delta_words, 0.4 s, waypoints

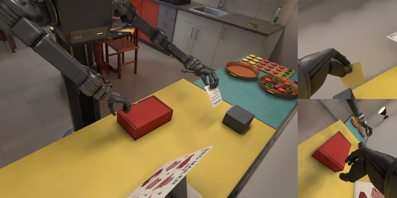R -81 551 618, 12 99 -7, 82 -5 57, 33, tips 13 16 105, 17 62 105, 3 62 105, -10 63 102, -23 65 92. L 353 514 801, 22 57 -79, -41 79 45, 0, tips 13 -36 104, 19 -44 105, 4 -47 104, -10 -49 101, -23 -45 91. Base. Camera 718, 5 61 79, 100 -8 0

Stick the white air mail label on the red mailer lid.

R right 4 down 1 near 1 tipaway 0 open 1t500500500i500500500m500501500r500500500l500500500 L right 4 down 3 near 1 tipaway 0t501493498i498508496m500503499r500500500l500500500 B493490501
